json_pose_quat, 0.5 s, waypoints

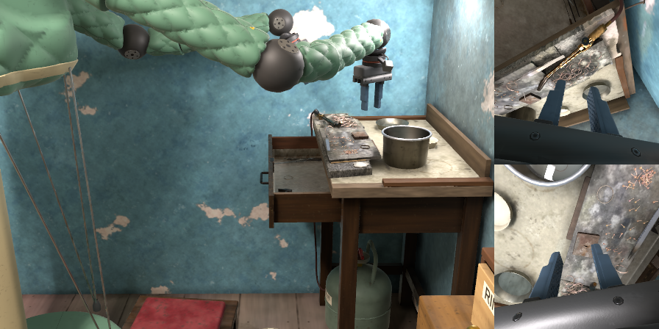R 886 -524 137, 0 0 -100, -97 23 0, 39. L 937 -237 172, 27 -40 -88, 96 12 24, 30. Camera -528 -1504 575, 64 69 -34, 73 -68 -3
{"right": {"position": [0.886, -0.524, 0.137], "rotation": [0.003, -0.619, 0.785, 0.001], "gripper": 0.039}, "left": {"position": [0.937, -0.237, 0.172], "rotation": [0.240, 0.661, 0.709, -0.056], "gripper": 0.030}}

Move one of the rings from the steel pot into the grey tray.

{"right": {"position": [0.850, -0.674, 0.137], "rotation": [0.003, -0.705, 0.709, 0.000]}}
